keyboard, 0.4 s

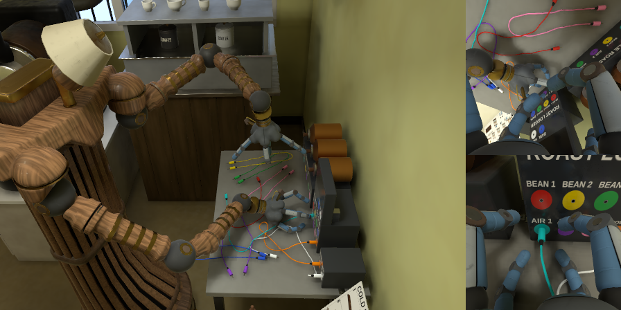R 250 1280 1110, 95 32 -1, -23 67 -70, 85, tips 0 -63 177, 46 0 178, 3 42 177, -44 -3 177. L 107 1047 1234, 14 99 -1, 9 -1 100, 22, tips 0 21 163, 146 0 157, 0 -21 163, -146 0 158. Base. Camera 1328, -3 64 77, 100 5 0

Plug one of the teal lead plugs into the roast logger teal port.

R> a55 r43 s16 e1 z2 thumb 0 22 3 index -1 0 0 middle -1 1 1 ring 4 1 2 L> x1
